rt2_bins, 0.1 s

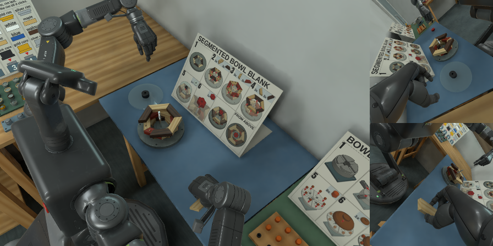R 305 -277 77, 12 -2 -99, -11 99 -3, 11, tips 15 29 124, 15 64 125, 6 44 65, -10 41 57, -21 41 52. L 486 342 164, 0 1 -100, 1 100 1, 22, tips 15 -21 124, 15 -73 125, 7 -44 74, -10 -40 66, -21 -39 59. Base. Camera 59 -531 931, 36 50 -79, 80 -59 -1

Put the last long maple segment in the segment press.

0 128 139 131 128 128 139 255 128 128 128 128 128 128 128 128 128 128 128 128 128 128 128 128 128 128 128 128 128 198 128 128 128 128 128 128 128 128 128 128 128 128 128 128 128 128 128 128
